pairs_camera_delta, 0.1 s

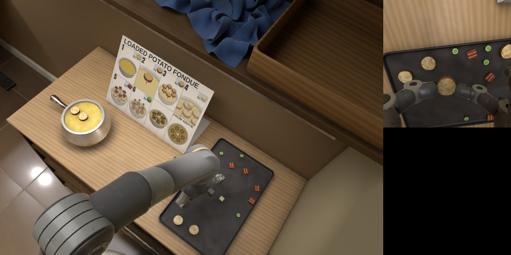R 13 226 1076, -4 46 88, 71 -61 35, 27, tips 0 -27 158, 30 104 171, 0 23 160, -30 106 171. Base. Camera 1923, 8 -49 -87

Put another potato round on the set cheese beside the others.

position x=-41 y=-41 z=-5 rotation rx=+1.0 ry=-6.4 rz=-10.1 grip=-15 thumb thumb_x=+0 thumb_y=+3 thumb_z=-1 index index_x=+0 index_y=-5 index_z=+2 middle middle_x=+0 middle_y=-5 middle_z=-2 ring ring_x=+0 ring_y=-5 ring_z=+3 | base forward=+0 left=+0 turn_left=+0.0
